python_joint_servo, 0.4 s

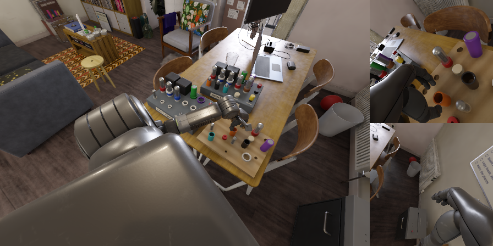R joints 114 38 -75 77 -102 94 -143, 554 -229 1335, 0 0 -100, 100 0 0, 96, tips 15 -12 123, 21 106 124, 4 106 125, -13 107 122, -28 104 102. L joints 10 28 -13 102 19 -70 18, 473 277 833, 0 0 -100, -100 0 0, 42, tips 15 -19 124, 24 -75 125, 6 -75 125, -10 -40 66, -21 -39 60. Torso joints 371. Base. Head 58 54. Camera 32 62 1453, 31 49 -81, 85 -53 0
right.servo_j([1.988, 0.664, -1.310, 1.341, -1.777, 1.640, -2.496])
right.gripper.move(0.096)
right.move_thumb(0.015, -0.012, 0.123)
right.move_index(0.021, 0.106, 0.124)
right.move_middle(0.004, 0.106, 0.125)
right.move_ring(-0.013, 0.107, 0.122)
right.move_little(-0.028, 0.104, 0.102)
left.servo_j([0.183, 0.486, -0.226, 1.786, 0.333, -1.215, 0.316])
left.gripper.move(0.042)
left.move_thumb(0.015, -0.019, 0.124)
left.move_index(0.024, -0.075, 0.125)
left.move_middle(0.006, -0.075, 0.125)
left.move_ring(-0.010, -0.040, 0.066)
left.move_little(-0.021, -0.039, 0.060)
torso.move(0.371)
base.move(0.000, 0.000, 0.000)
head.move(1.008, 0.950)

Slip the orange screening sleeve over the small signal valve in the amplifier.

right.servo_j([1.987, 0.663, -1.310, 1.339, -1.777, 1.640, -2.497])
left.servo_j([0.176, 0.490, -0.222, 1.788, 0.336, -1.209, 0.315])
left.move_index(0.024, -0.075, 0.126)
left.move_middle(0.006, -0.076, 0.126)
left.move_little(-0.021, -0.039, 0.059)
